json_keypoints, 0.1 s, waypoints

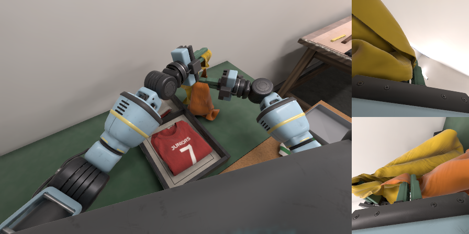R 581 -245 988, 58 81 -8, -3 -8 -100, 4. L 593 -241 1102, 56 -83 3, 29 22 93, 6. Base. Head -15 52. Camera 130 -19 1398, 59 -16 -79, -26 -97 0
{"right": {"points": [511.1, -342.1, 998.6, 581.5, -244.2, 1000.6, 580.8, -246.2, 976.3]}, "left": {"points": [525.8, -141.7, 1099.1, 596.8, -238.2, 1114.1, 589.5, -243.9, 1090.3]}, "base": [0.0, 0.0, 0.000], "head": [-0.263, 0.909]}

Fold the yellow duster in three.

{"right": {"points": [511.5, -339.8, 988.0, 581.8, -242.0, 984.9, 580.6, -244.0, 964.3]}, "left": {"points": [525.6, -142.3, 1104.5, 595.5, -239.1, 1120.8, 589.3, -244.5, 1100.4]}, "base": [-0.3, -0.1, 0.000]}
